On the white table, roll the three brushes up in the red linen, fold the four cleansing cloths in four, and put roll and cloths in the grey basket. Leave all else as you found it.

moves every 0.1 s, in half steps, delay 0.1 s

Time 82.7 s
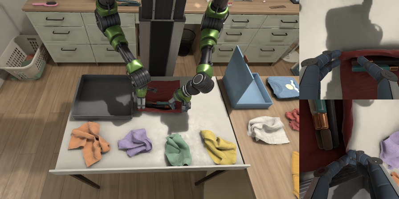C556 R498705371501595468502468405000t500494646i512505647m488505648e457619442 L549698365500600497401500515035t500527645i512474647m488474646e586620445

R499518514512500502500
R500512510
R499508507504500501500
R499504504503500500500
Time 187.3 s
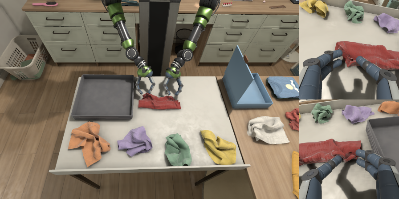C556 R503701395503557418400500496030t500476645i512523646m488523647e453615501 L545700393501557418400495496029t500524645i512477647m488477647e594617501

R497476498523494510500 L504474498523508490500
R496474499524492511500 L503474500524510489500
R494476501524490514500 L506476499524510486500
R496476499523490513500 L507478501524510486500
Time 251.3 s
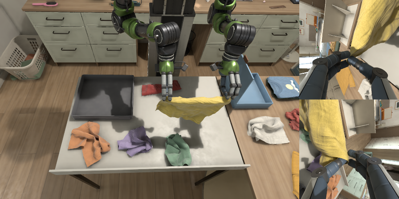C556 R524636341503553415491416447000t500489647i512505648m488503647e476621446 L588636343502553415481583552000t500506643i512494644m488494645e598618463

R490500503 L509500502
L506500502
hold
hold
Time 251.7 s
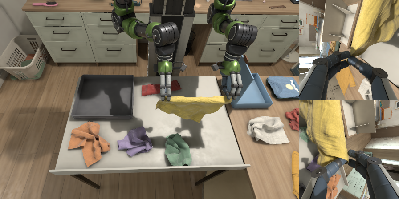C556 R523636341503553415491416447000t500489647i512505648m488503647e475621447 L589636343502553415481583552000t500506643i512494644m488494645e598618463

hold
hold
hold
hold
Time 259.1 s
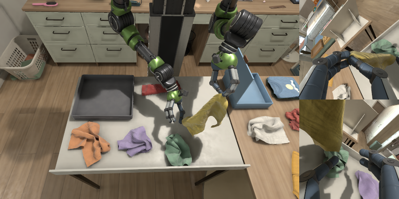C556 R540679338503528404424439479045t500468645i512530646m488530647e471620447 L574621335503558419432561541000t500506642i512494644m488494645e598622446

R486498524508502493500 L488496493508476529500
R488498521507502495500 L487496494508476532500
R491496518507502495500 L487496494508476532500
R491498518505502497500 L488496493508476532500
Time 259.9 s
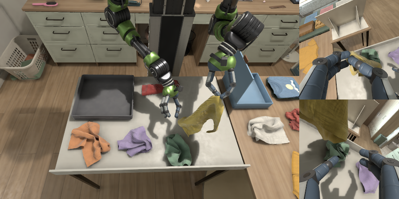C556 R536678344503537407419446476045t500468645i512530646m488530647e466618453 L570620332503566425407529522000t500506642i512494644m488494645e597622443

R495496519507502495500 L485498496505474529500
R495494519508504493500 L484498495506474528500
R494494518507504495500 L484498495508474529500
R495492516508502493500 L485496493509474527500
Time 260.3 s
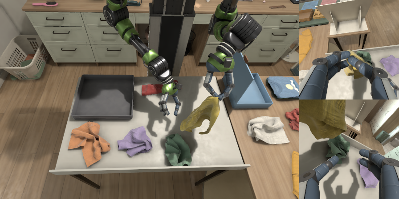C556 R535678347503541409417450475045t500468645i512530646m488530647e464617455 L567620331503569428401513508000t500506642i512494644m488494645e597622443

R495494516508502496500 L485496493509472527500
R498492516508502496500 L485496493509474525500
R499492514507502495500 L485498496510474523500
R500494513505502497500 L487498497508478519500
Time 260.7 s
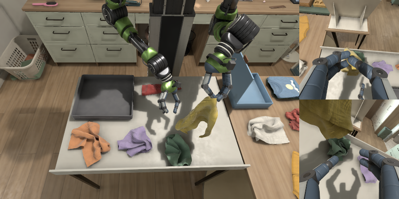C556 R534677350503545411415453474045t500468645i512530646m488530647e463616457 L565620330503574432400498494000t500506642i512494644m488494645e597622442

R500496510505502497500 L491498498506482515500
L493498499504490511500
R499498504
L499498502500498503500
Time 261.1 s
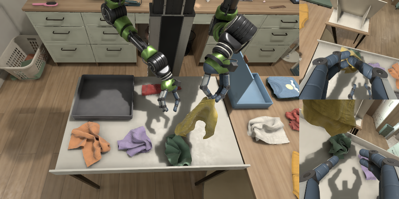C556 R534676351503547412414456474045t500468645i512530646m488530647e462616457 L564620329503576435402490484000t500506642i512494644m488494645e597622441

hold
hold
hold
hold
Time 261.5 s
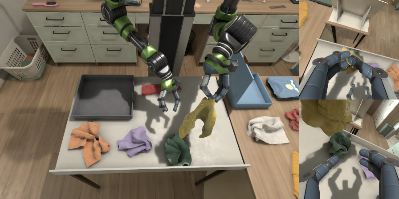C556 R534676351503547412414456474045t500468645i512530646m488530647e462616457 L563620329503576436402489483000t500506642i512494644m488494645e597622441

hold
hold
hold
hold
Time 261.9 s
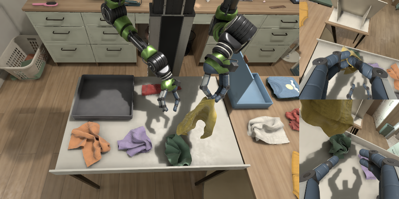C556 R534676351503547412414456474045t500468645i512530646m488530647e462616457 L563620329503576435402489483000t500506642i512494644m488494645e597622441

hold
hold
hold
hold
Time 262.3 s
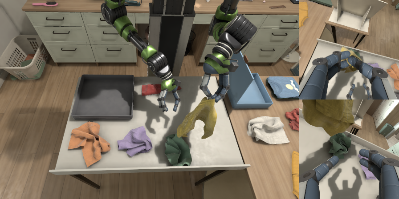C556 R534676351503547412414456474045t500468645i512530646m488530647e462616457 L563620329503576435402489483000t500506642i512494644m488494645e597622441

hold
hold
hold
hold
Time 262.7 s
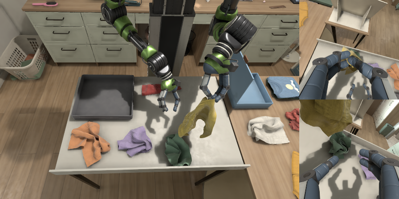C556 R534676351503547412414456474045t500468645i512530646m488530647e462616457 L563620329503576435402489483000t500506642i512494644m488494645e597622441

hold
hold
hold
hold
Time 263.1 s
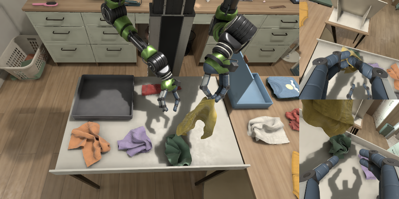C556 R534676351503547412414456474045t500468645i512530646m488530647e462616457 L563620329503576435402489483000t500506642i512494644m488494645e597622441

hold
hold
hold
hold
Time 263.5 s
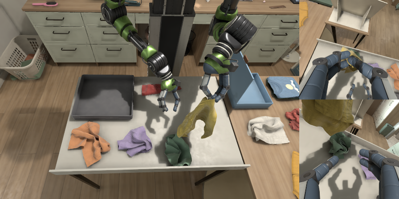C556 R534676351503547412414456474045t500468645i512530646m488530647e462616457 L563620329503576435402489483000t500506642i512494644m488494645e597622441

hold
hold
hold
hold
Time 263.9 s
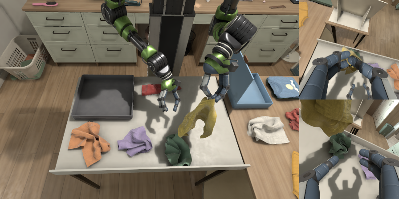C556 R534676351503547412414456474045t500468645i512530646m488530647e462616457 L563620329503576435402489483000t500506642i512494644m488494645e597622441

hold
hold
hold
hold
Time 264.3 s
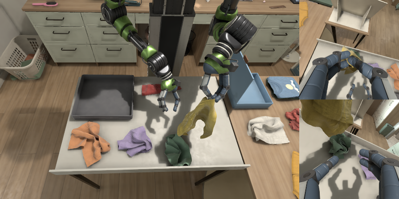C556 R534676351503547412414456474045t500468645i512530646m488530647e462616457 L563620329503576435402489483000t500506642i512494644m488494645e597622441

hold
hold
hold
hold
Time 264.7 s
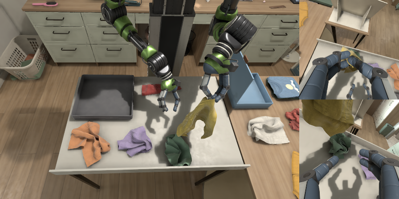C556 R534676351503547412414456474045t500468645i512530646m488530647e462616457 L563620329503576435402489483000t500506642i512494644m488494645e597622441

hold
hold
hold
hold
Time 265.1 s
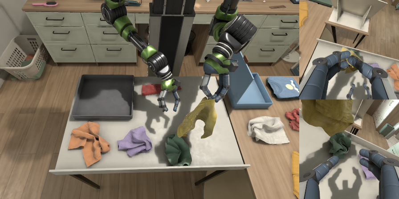C556 R534676351503547412414456474045t500468645i512530646m488530647e462616457 L563620329503576435402489483000t500506642i512494644m488494645e597622441

hold
hold
hold
hold
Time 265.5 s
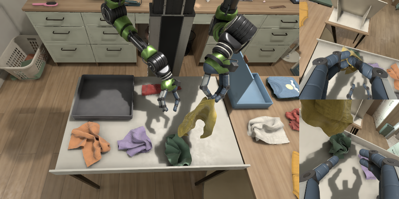C556 R534676351503547412414456474045t500468645i512530646m488530647e462616457 L563620329503576435402489483000t500506642i512494644m488494645e597622441

R504494501498502496500 L499500502499494504500
R510490500498504493500 L500500500500490510500
R517482498499506489500 L498500499500482516500
R521478496498508486500 L498498499499476520500
R524474496498508483500 L498498499500472523500
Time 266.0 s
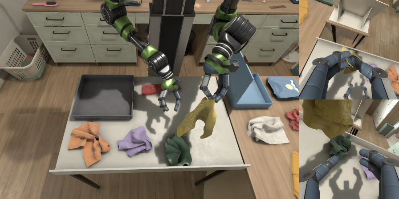C556 R535675351503546411413458475045t500468645i512530646m488530647e462616456 L563620329502576436403485479000t500506642i512494644m488494645e597622442

R524474496497508482500 L498498499499472524500
R524472496498510480500 L498498499499472524500
R524474496498510480500 L498498499497472526500
R525474497499510482500 L498496499497470526500
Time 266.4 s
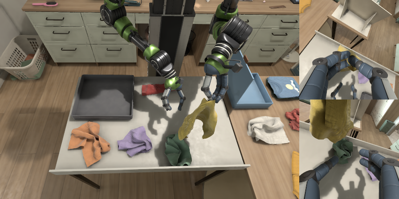C556 R539671350503545411407468481045t500468645i512530646m488530647e462617454 L563620328502577436412471462000t500506642i512494644m488494645e599622444

R525474497498508483500 L498496499499470524500
R525474497498508483500 L498498499499470524500
R524474496497508482500 L498498499499472524500
R524474496497510482500 L498498499499472524500
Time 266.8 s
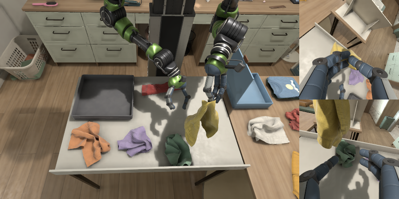C556 R543667349503544410404476485045t500468645i512530646m488530647e462617452 L563619328502577436423461450000t500506642i512494644m488494645e599622446

R524474496497510482500 L497498498499472524500
R522474497498508483500 L497498498499472524500
R522476497500506484500 L500498497498474522500
R517480498500506487500 L498498499499480517500
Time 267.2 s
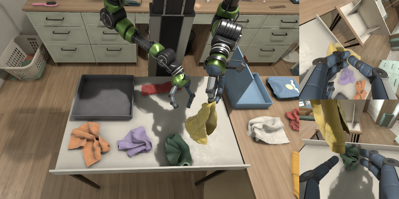C556 R547663348502543410401486491045t500468645i512530646m488530647e462618450 L562619327502577436438451439000t500506642i512494644m488494645e600622447

R513484500497504490500 L500498500498486512500
L499498502499492507500
R503496502500502497500
R502498501
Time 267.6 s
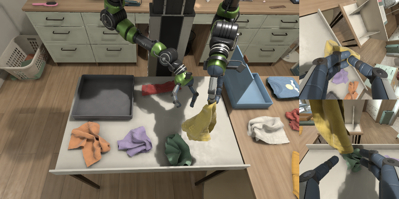C556 R549660348503542409401492493045t500468645i512530646m488530647e463618449 L562619327502576436448445434000t500506642i512494644m488494645e601622447

hold
hold
hold
hold
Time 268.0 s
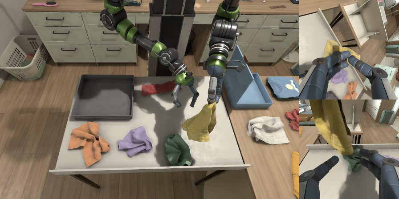C556 R549660348502542409400492494045t500468645i512530646m488530647e463618448 L562619327502577436449445434000t500506642i512494644m488494645e601622447

hold
hold
hold
hold
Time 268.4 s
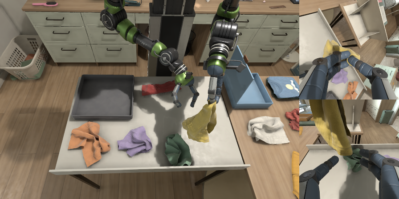C556 R549660348502542409400492494045t500468645i512530646m488530647e463618448 L562619327502577436449445434000t500506642i512494644m488494645e601622447

hold
hold
hold
hold
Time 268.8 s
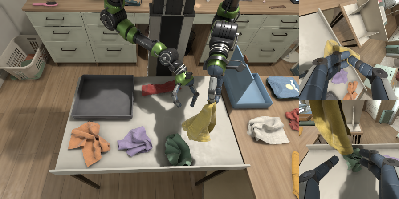C556 R549660348502542409400492494045t500468645i512530646m488530647e463618448 L562619327502577436449445434000t500506642i512494644m488494645e601622447

hold
hold
hold
hold
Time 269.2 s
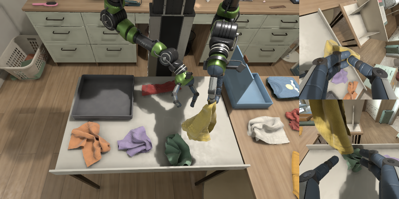C556 R549660348502542409400492494045t500468645i512530646m488530647e463618448 L562619327502577436449445434000t500506642i512494644m488494645e601622447

hold
hold
hold
hold
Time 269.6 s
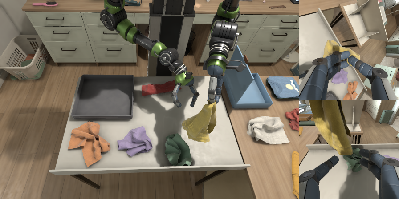C556 R549660348502542409400492494045t500468645i512530646m488530647e463618448 L562619327502577436449445434000t500506642i512494644m488494645e601622447

hold
R493496502500496500500t500507500i500493500m500492500
R487490500501490498500t500502500i500499500m500498500
R478484498501486498500t500507499i500495499m500495499
R475480496503482500500t500505500i500496500m500495500
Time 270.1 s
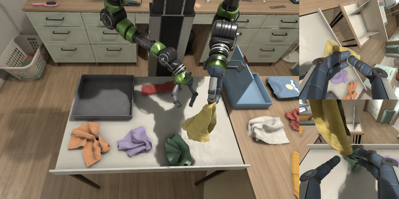C556 R548659348505543410401493491038t500472645i512527646m488526647e463618450 L562619327502577436449445434000t500506642i512494644m488494645e601622447

R472478490504480498500
R470476486504476498500t500504501i500496501
R473474479504470495500i500496500m500497500
R480474474504466495500t500505498i500496499m500495499
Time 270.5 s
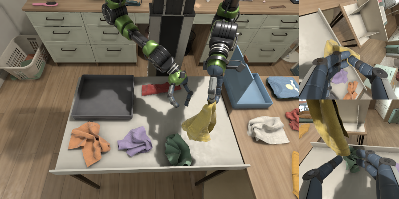C556 R543657346515546412402493480027t500478646i512523647m488522647e463616457 L562619327502577436449445434000t500506642i512494644m488494645e601622447

R485478468504462495500t500501500i500498500m500499500
R493484461504462495500
R498490458504464495500
R501498457504470498500
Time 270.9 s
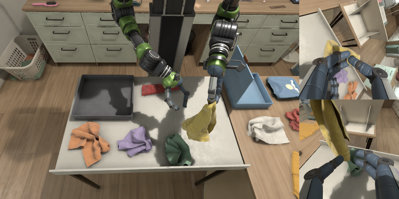C556 R541654341533547418408497461024t500479645i512520646m488520646e473617459 L562619327502577436449445434000t500506642i512494644m488494645e601622447

R504502457504474498500
R505504458503478500500
R506504457503480500500
R508506458503482500500
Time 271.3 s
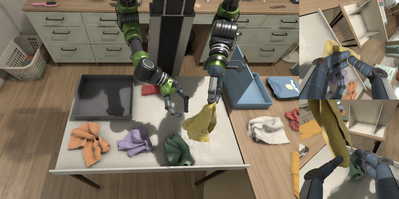C556 R542654333547548426416499446024t500479646i512520647m488520647e481621448 L562619327502577436449445434000t500506642i512494644m488494645e601622447

R510508459503482500500
R511508463503484500500
R511508467502486501500
R509506476502490501500
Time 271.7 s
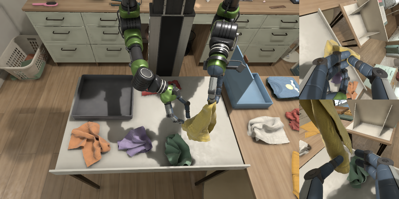C556 R544656326553549431421500438024t500479646i512520647m488520647e484622438 L562619327502577436449445434000t500506642i512494644m488494645e601622447

R507504485
hold
hold
hold
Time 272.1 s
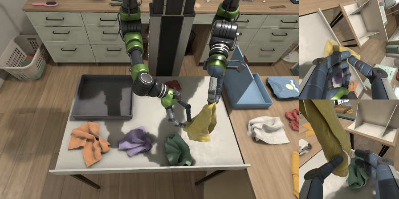C556 R545656324555550433423500436024t500479646i512520647m488520647e485622435 L562619327502577436449445434000t500506642i512494644m488494645e601622447

hold
hold
hold
hold
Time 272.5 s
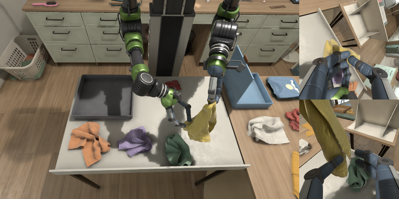C556 R545656324555550433423500436024t500479646i512520647m488520647e485622435 L562619327502577436449445434000t500506642i512494644m488494645e601622447

hold
hold
hold
hold
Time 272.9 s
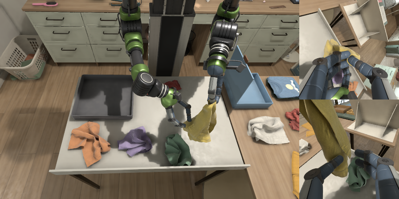C556 R545656324555550433423500436024t500479646i512520647m488520647e485622435 L562619327502577436449445434000t500506642i512494644m488494645e601622447

hold
hold
hold
hold
hold
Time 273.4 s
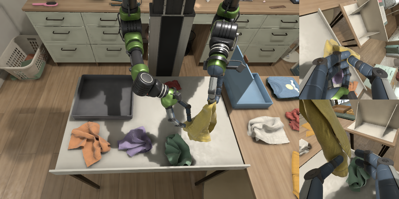C556 R545656324555550433423500436024t500479646i512520647m488520647e485622435 L562619327502577436449445434000t500506642i512494644m488494645e601622447

hold
R500500497
R501502493
R500506487
R502508484
R502510481
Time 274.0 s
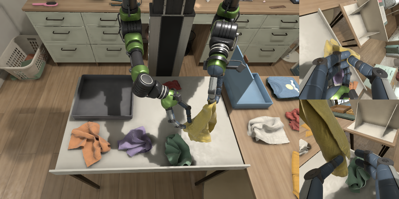C556 R545657322555550433423500436024t500479646i512520647m488520647e485623433 L562619327502577436449445434000t500506642i512494644m488494645e601622447

R502510481
R501510480
R501510480
R502510481
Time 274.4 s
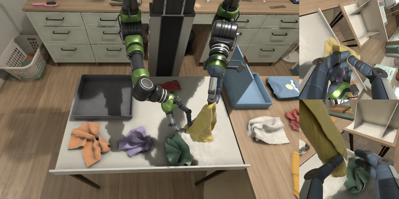C556 R545659318555550433423500436024t500479646i512520647m488520647e486623429 L562619327502577436449445434000t500506642i512494644m488494645e601622447

R501508483500498500500
R502508488
R499504492
R501502496
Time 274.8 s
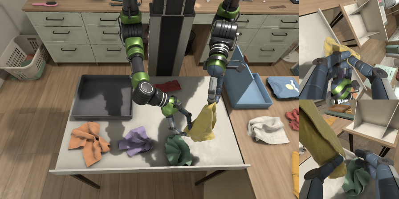C556 R546660316556550433423500436024t500479646i512520647m488520647e486622427 L562619327502577436449445434000t500506642i512494644m488494645e601622447

hold
hold
hold
hold
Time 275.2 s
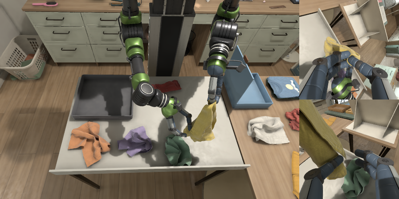C556 R546661315556550433423500436024t500479646i512520647m488520647e486622426 L562619327502577436449445434000t500506642i512494644m488494645e601622447

hold
R500498500
R500498497
R498500493
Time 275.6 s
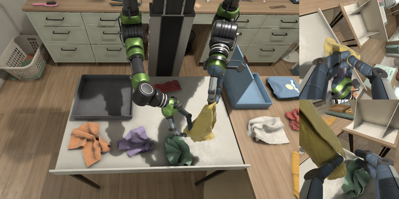C556 R546661315556550433423500436024t500479646i512520647m488520647e486622426 L562619327502577436449445434000t500506642i512494644m488494645e601622447

R497500490
R497500488
R500498487
R500498487
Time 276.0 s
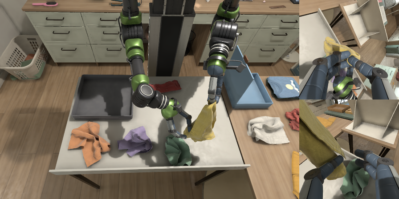C556 R545661313556550434423500436024t500479646i512520647m488520647e487622424 L562619327502577436449445434000t500506642i512494644m488494645e601622447

R499498489
R499498492
hold
R500498497
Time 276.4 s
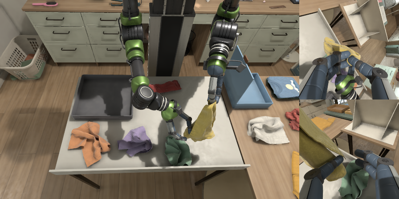C556 R545661311556550434423500436024t500479646i512520647m488520647e487622422 L562619327502577436449445434000t500506642i512494644m488494645e601622447

hold
hold
hold
hold
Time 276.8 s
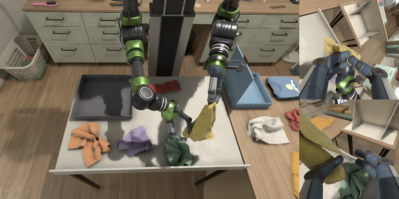C556 R545661311556550434423500436024t500479646i512520647m488520647e487622421 L562619327502577436449445434000t500506642i512494644m488494645e601622447

hold
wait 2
R499500507
R500500513
R499500520
